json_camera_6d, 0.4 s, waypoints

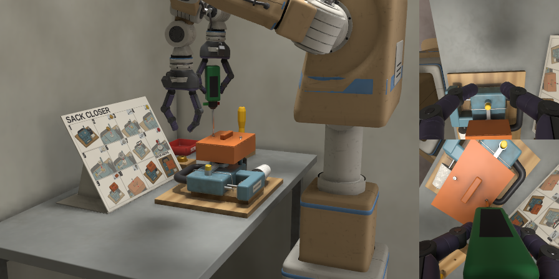R 11 -155 1599, -4 97 23, -98 0 -19, 34, tips 0 -24 144, 0 27 146. L -70 -36 1348, 1 97 23, -91 -9 40, 27, tips 0 22 146, 0 -22 146. Base. Camera 512, 0 -97 -23
{"right": {"position": [0.011, -0.155, 1.599], "rotation": [0.187, 0.233, -0.954, -0.981, 0.000, -0.192], "gripper": 0.034, "thumb": [0.000, -0.024, 0.144], "index": [0.000, 0.027, 0.146]}, "left": {"position": [-0.070, -0.036, 1.348], "rotation": [-0.407, 0.212, -0.889, -0.914, -0.087, 0.397], "gripper": 0.027, "thumb": [0.000, 0.022, 0.146], "index": [0.000, -0.022, 0.146]}, "base": [0.000, 0.000, 0.000]}

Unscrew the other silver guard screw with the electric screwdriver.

{"right": {"position": [0.012, -0.147, 1.601], "rotation": [0.189, 0.233, -0.954, -0.981, 0.003, -0.194], "gripper": 0.019, "thumb": [0.000, 0.017, 0.121], "index": [0.000, -0.032, 0.105]}, "left": {"position": [-0.071, -0.036, 1.348], "rotation": [-0.407, 0.211, -0.889, -0.914, -0.087, 0.397], "gripper": 0.028, "thumb": [0.000, 0.022, 0.146], "index": [0.000, -0.022, 0.146]}, "base": [0.000, 0.000, 0.000]}
